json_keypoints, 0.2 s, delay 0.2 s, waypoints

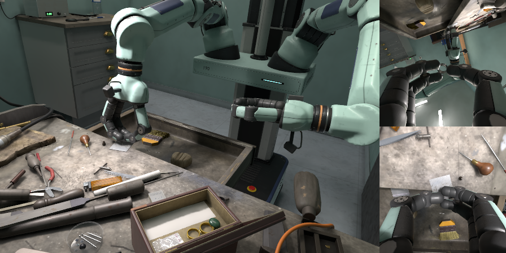R 844 -80 85, 17 1 -99, 0 -100 0, 0, tips 0 -9 157, 15 5 159, -15 5 159. L 724 168 202, 16 -98 -8, 95 13 27, 10, tips 0 19 159, 15 -15 160, -15 -12 160. Camera 1310 371 453, -78 -43 -45, -51 86 6
{"right": {"points": [823.3, -80.9, 203.3, 843.6, -70.2, 85.1, 843.7, -90.2, 85.0], "thumb": [0.0, -9.1, 157.2], "index": [15.2, 5.4, 158.9], "middle": [-15.2, 5.4, 158.8]}, "left": {"points": [705.0, 286.6, 212.6, 738.2, 170.4, 206.5, 709.4, 166.5, 198.4], "thumb": [0.0, 19.4, 158.6], "index": [15.2, -14.6, 159.8], "middle": [-15.2, -11.9, 160.1]}}

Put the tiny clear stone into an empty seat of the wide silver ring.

{"right": {"points": [825.6, -80.5, 202.6, 845.2, -70.1, 84.3, 845.3, -90.1, 84.2], "thumb": [0.0, -8.5, 157.4], "index": [15.2, 5.4, 159.9], "middle": [-15.2, 4.4, 158.8]}, "left": {"points": [705.0, 286.4, 212.7, 733.2, 169.6, 205.3, 714.2, 167.1, 199.9], "thumb": [0.0, 16.0, 157.7], "index": [15.2, -9.1, 156.4], "middle": [-15.2, -10.8, 159.1]}}
